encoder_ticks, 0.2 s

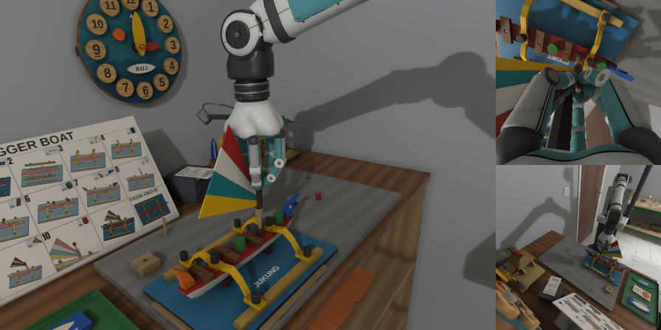R joints -15 36 74 0 70 139, 671 170 193, -1 0 -100, -56 -83 0, 10, tips 0 -13 146, 12 -4 147, 7 11 146, -7 10 146, -12 -4 145. Torso joints 643. Base. Camera 299 596 432, 64 -69 -35, -75 -66 -6
1872,2462,2890,2049,2842,3634,10,0,-13,146,12,-4,147,7,11,146,-7,10,146,-12,-4,145,643,0,0,2048

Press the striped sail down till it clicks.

1872,2462,2893,2049,2841,3657,0,0,-2,140,-5,2,135,0,-3,138,2,-2,137,0,0,137,643,0,0,2048
